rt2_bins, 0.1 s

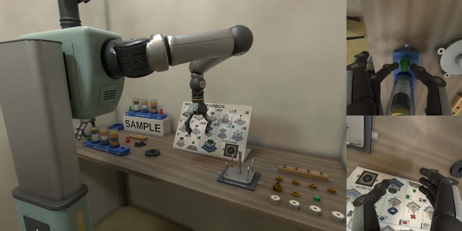R 460 -324 984, 0 -1 -100, -20 98 -1, 66, tips 0 -43 145, 23 41 146, 0 42 146, -23 41 146. L 452 410 891, -8 2 -100, 98 -19 -8, 23, tips 0 22 145, 23 -82 144, 0 -19 147, -23 -82 144. Base. Camera -486 -590 1291, 90 38 -22, 38 -92 -3

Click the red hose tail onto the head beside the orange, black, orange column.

0 128 128 128 128 128 128 121 128 128 128 128 128 128 128 128 128 128 128 128 128 128 128 128 128 128 184 128 128 128 128 126 126 128 128 128 128 126 126 128 128 128
